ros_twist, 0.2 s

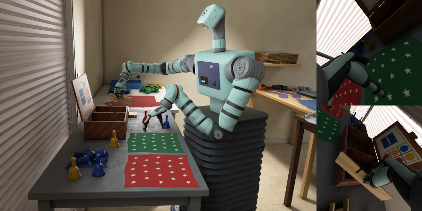R 456 -421 154, -1 0 -100, 87 50 -1, 0, tips 12 33 104, 18 43 106, 1 44 105. L 405 -2 80, 0 1 -100, -100 0 0, 81, tips 13 10 103, 18 -89 104, 3 -89 105. Base. Camera 874 1062 478, -40 -88 -24, -91 41 3

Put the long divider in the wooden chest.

right_twist: {linear: {x: 0.084, y: 0.054, z: -0.001}, angular: {x: 0.00, y: -0.02, z: 0.68}}
right_gripper: {position: 0.000}
right_thumb: {thumb_x: 0.000, thumb_y: 0.000, thumb_z: 0.000}
right_index: {index_x: 0.000, index_y: 0.000, index_z: 0.000}
right_middle: {middle_x: 0.002, middle_y: -0.003, middle_z: -0.005}
left_twist: {linear: {x: 0.000, y: 0.000, z: 0.000}, angular: {x: 0.00, y: 0.00, z: 0.00}}
left_gripper: {position: 0.081}
left_thumb: {thumb_x: 0.000, thumb_y: 0.000, thumb_z: 0.000}
left_index: {index_x: 0.000, index_y: 0.000, index_z: 0.000}
left_middle: {middle_x: 0.000, middle_y: 0.000, middle_z: 0.000}
cmd_vel: {linear: {x: 0.000, y: 0.000}, angular: {z: 0.00}}
